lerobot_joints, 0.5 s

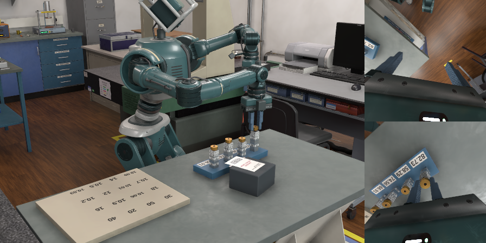R joints 85 32 -81 92 -94 96 -75, 490 -130 126, 0 0 -100, 71 71 0, 23. L joints 110 48 -95 118 -74 92 -110, 381 169 210, 0 0 -100, 0 100 0, 110. Torso joints 400. Base. Camera 879 -1665 678, -39 86 -32, 91 41 -1
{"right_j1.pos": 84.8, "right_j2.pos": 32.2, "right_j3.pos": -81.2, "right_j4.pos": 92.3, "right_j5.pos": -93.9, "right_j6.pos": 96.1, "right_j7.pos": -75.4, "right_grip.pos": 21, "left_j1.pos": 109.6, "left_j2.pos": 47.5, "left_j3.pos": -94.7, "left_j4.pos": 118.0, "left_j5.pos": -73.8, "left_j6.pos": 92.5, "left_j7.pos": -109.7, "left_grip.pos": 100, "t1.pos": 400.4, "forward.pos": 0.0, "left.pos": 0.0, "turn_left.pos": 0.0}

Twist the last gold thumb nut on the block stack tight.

{"right_j1.pos": 83.5, "right_j2.pos": 32.1, "right_j3.pos": -79.5, "right_j4.pos": 92.1, "right_j5.pos": -94.6, "right_j6.pos": 97.1, "right_j7.pos": -15.9, "right_grip.pos": 17, "left_j1.pos": 109.6, "left_j2.pos": 47.5, "left_j3.pos": -94.7, "left_j4.pos": 117.9, "left_j5.pos": -73.8, "left_j6.pos": 92.5, "left_j7.pos": -109.7, "left_grip.pos": 100, "t1.pos": 400.4, "forward.pos": -0.1, "left.pos": -0.1, "turn_left.pos": 0.0}
